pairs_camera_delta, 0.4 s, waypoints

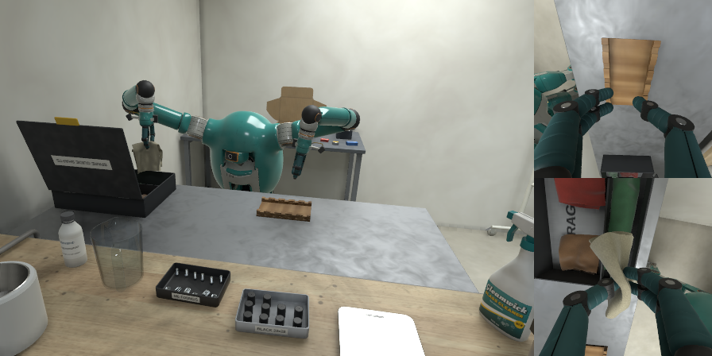R -509 -140 1467, -8 93 36, -5 -37 93, 0, tips 0 -8 144, 12 8 145, -12 9 145. L 114 -19 1345, -21 90 37, -16 34 -92, 26, tips 0 22 145, 12 -21 147, -12 -21 146. Base. Camera 621, 3 -93 -36

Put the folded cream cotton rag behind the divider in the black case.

R: position x=-65 y=+20 z=+27 rotation rx=-1.0 ry=+9.5 rz=+4.2 thumb thumb_x=+0 thumb_y=+6 thumb_z=-3 index index_x=+0 index_y=-4 index_z=-1 middle middle_x=+0 middle_y=-6 middle_z=-2 | L: position x=+0 y=+0 z=+0 grip=+1 thumb thumb_x=+0 thumb_y=+0 thumb_z=+0 index index_x=+0 index_y=+0 index_z=+0 middle middle_x=+0 middle_y=+0 middle_z=+0 | base forward=+0 left=+0 turn_left=+0.0
